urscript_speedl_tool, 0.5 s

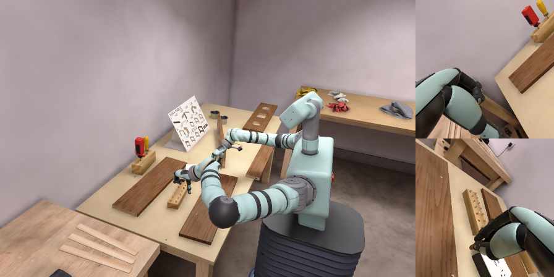R 83 927 1415, -14 99 -8, -86 -16 -49, 0, tips 14 35 103, 18 45 105, 3 44 105. L -94 775 1000, -24 96 10, 89 26 -38, 33, tips 13 14 102, 17 -29 61, 5 -33 54. Base. Camera 1787, 2 47 88, 100 -4 0

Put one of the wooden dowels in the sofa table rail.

speedl(in_tool([-0.001, -0.002, 0.000, 0.00, 0.00, 0.00]), a=5) # right
rq_move(255) # right
set_thumb([0.000, 0.000, 0.000]) # right
set_index([0.000, 0.000, 0.000]) # right
set_middle([0.000, 0.000, 0.000]) # right
speedl(in_tool([0.003, 0.000, -0.001, 0.00, 0.00, 0.00]), a=5) # left
rq_move(142) # left
set_thumb([0.000, 0.000, 0.000]) # left
set_index([0.000, -0.008, -0.009]) # left
set_middle([0.000, 0.000, 0.000]) # left
set_base([-0.098, -0.127, 0.000])
